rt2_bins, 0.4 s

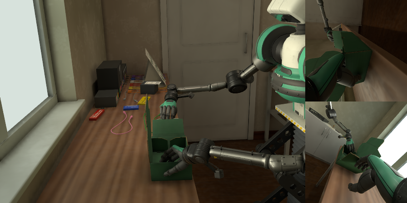R 506 -248 840, 9 53 -85, 15 83 53, 58, tips 15 11 125, 21 83 126, 4 84 126, -12 84 121, -26 82 111. L 544 99 796, 73 -13 -67, 17 99 -1, 4, tips 16 -34 124, 23 -52 126, 4 -52 125, -13 -51 121, -27 -52 109. Base. Camera 572 1081 1371, 1 -96 -30, -100 0 -5

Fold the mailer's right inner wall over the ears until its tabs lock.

0 128 171 142 129 128 128 103 128 128 128 128 128 128 128 128 128 128 128 128 128 128 128 128 128 128 128 128 128 255 128 128 128 128 128 128 128 128 128 128 128 128 128 128 128 128 128 128
